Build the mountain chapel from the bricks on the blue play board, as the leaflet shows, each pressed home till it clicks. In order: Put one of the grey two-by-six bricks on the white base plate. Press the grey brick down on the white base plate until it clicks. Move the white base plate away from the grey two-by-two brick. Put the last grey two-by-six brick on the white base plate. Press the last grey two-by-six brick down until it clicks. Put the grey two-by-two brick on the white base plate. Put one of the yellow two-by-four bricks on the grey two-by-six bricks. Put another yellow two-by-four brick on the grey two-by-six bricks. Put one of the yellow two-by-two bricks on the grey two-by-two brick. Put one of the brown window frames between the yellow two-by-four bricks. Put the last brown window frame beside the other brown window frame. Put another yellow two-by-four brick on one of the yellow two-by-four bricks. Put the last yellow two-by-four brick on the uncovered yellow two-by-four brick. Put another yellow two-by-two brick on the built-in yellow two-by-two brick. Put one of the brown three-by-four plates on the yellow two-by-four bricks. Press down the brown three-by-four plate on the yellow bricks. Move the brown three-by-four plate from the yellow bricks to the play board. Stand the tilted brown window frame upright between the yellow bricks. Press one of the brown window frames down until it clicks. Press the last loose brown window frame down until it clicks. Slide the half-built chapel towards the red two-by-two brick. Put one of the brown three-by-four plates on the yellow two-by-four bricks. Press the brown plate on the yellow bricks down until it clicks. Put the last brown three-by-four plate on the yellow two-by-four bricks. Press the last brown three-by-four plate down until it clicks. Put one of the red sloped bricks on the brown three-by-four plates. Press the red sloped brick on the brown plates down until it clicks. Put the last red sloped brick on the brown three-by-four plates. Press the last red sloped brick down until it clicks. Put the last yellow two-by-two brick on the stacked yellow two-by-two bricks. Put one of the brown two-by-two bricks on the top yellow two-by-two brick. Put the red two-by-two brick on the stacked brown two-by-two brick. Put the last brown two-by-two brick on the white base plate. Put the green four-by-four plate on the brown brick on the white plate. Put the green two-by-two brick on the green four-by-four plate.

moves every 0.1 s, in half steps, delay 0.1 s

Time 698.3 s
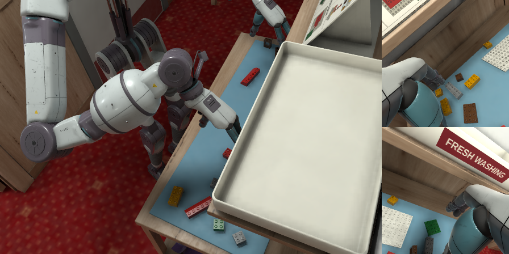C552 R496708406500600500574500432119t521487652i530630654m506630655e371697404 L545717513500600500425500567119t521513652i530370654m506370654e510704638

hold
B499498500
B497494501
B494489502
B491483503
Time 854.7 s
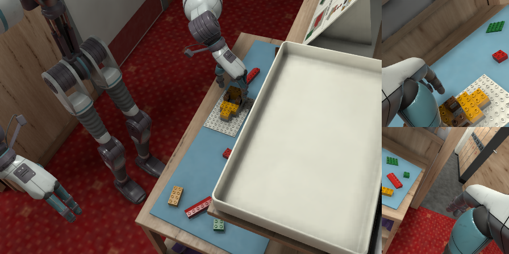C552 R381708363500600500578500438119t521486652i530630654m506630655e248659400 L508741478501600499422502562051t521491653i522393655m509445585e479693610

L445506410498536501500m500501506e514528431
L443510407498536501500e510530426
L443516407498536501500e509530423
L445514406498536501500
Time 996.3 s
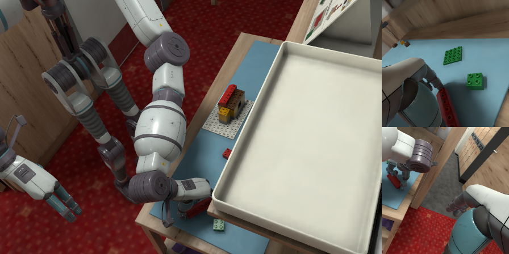C552 R381708363500600500578500438119t521486652i530630654m506630655e248659400 L475761376500600500413500451066t522501653i522383655m509446593e456690476

Lt500495500i500505500
Li500504500
Lt500495500i500504500
Lt500482501i501517501m500500497
Lt501469500i502530500m500501496
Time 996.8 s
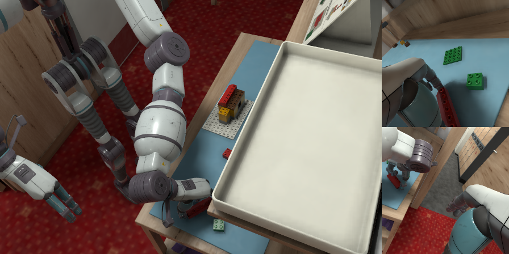C552 R381708363500600500578500438119t521486652i530630654m506630655e248659400 L475761376500600500413500451061t522497653i522386655m509446592e456690476

Lt502465498i503535499
Lt502463497i503537498m500500496
Lm500500496
L502492506501506502500m500500496
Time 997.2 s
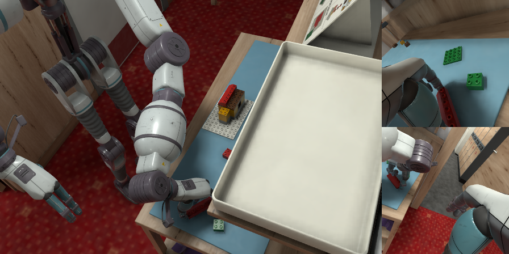C552 R381708363500600500578500438119t521486652i530630654m506630655e248659400 L475761376500600500413500451059t522496654i522387655m509447587e456690476

L505478513501514502500m500500496e545490524
L511470526500524500500e562494543
L516472537500532500500m500500496
L517478545501536502500
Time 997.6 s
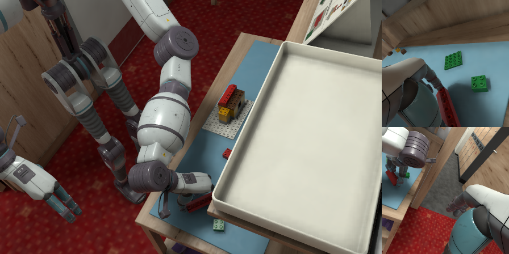C552 R381708363500600500578500438119t521486652i530630654m506630655e248659400 L476756380500600500407500463059t522496654i522387655m509446583e464690481

L518480549501538502500m500499497
L518480549499538503500
L518482549499538503500
L519484551501538502500m500498499
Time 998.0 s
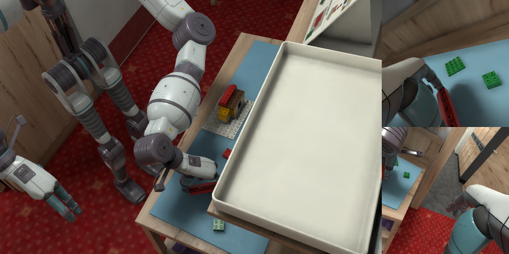C552 R381708363500600500578500438119t521486652i530630654m506630655e248659400 L480752390500600500400500491059t522496654i522387655m509446579e478691497

L519484551501538502500e562480576
L519484551501538502500
L521482550501536502500
L521484550501536502500
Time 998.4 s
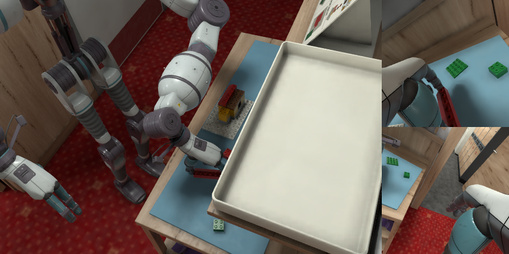C552 R381708363500600500578500438119t521486652i530630654m506630655e248659400 L484748401500600500402500520060t522496654i522387655m509444578e491687514

L522484552499538503500
L522484552499538503500e545466585
L522484552499538503500e542462584
L522484552499538503500e538462584
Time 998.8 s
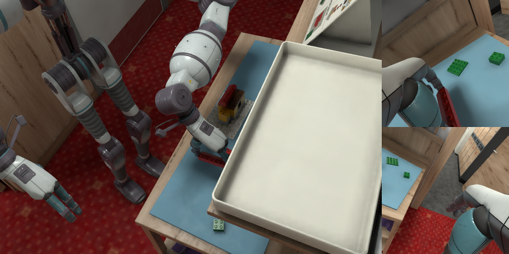C552 R381708363500600500578500438119t521486652i530630654m506630655e248659400 L488745412500600500411500546060t522496654i522387655m509444578e501682531

L520486552499536503500e533466584
L522484552499536503500e529462583
L522484552499538503500e524458583
L523484553498538501500e522456582
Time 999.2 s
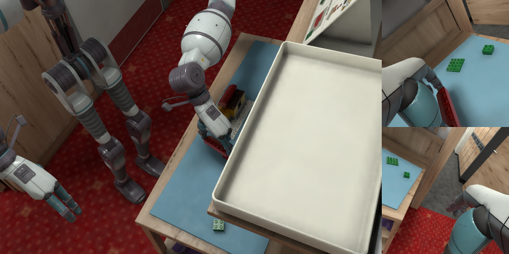C552 R381708363500600500578500438119t521486652i530630654m506630655e248659400 L492741423500600500428500569060t522496654i521387655m509444578e508674549

L523486553499538503500
L524486553499538503500
L524484553499538503500
L523488555501536502500
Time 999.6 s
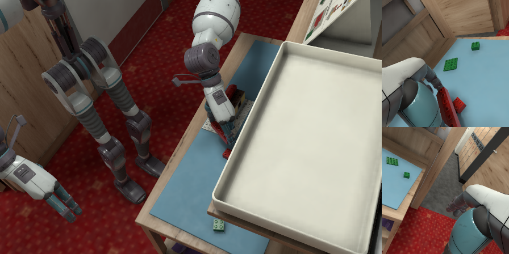C552 R381708363500600500578500438119t521486652i530630654m506630655e248659400 L497738435500600500450500587060t522496654i521387655m509444578e512665566

L525486554499536503500
L525484554499538503500
L525486554501538502500e504442555
L525488554501538502500e503442549
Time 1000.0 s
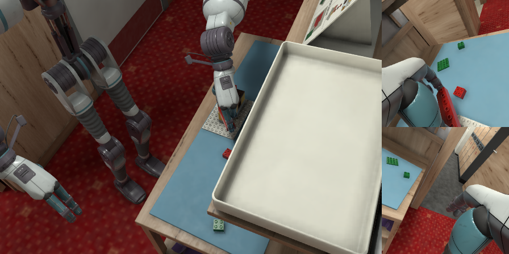C552 R381708363500600500578500438119t521486652i530630654m506630655e248659400 L502735448500600500480500598060t522496654i521387655m509444578e513652584

L525490554499538503500e502448545
L525494554500536504500
L526492552501536502500
L525494550501538502500
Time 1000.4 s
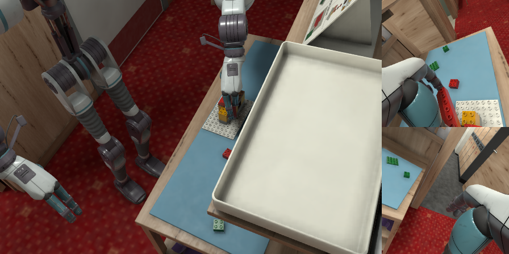C552 R381708363500600500578500438119t521486652i530630654m506630655e248659400 L506733459500600500504500600060t522496654i521387655m509444578e513644591

L522500547501538502500
L521506545501538502500
L520514542501538502500
L517524534501534502500
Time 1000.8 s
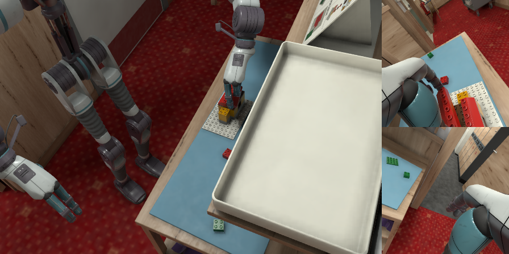C552 R381708363500600500578500438119t521486652i530630654m506630655e248659400 L510734469500600500532500595060t522496654i521387655m509444578e512640597

L513530521501526502500
L507526510501516502500
L503512503
L501502502503502501500
